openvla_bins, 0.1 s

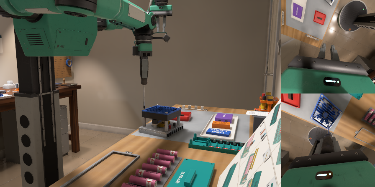R 12 -75 963, 0 99 16, 17 16 -97, 29. L 106 -326 1239, 0 99 14, -98 -2 18, 18. Base. Camera 309, -1 -99 -15

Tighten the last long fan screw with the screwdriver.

128 128 128 128 173 135 0 128 128 128 128 128 128 41 128 128 128
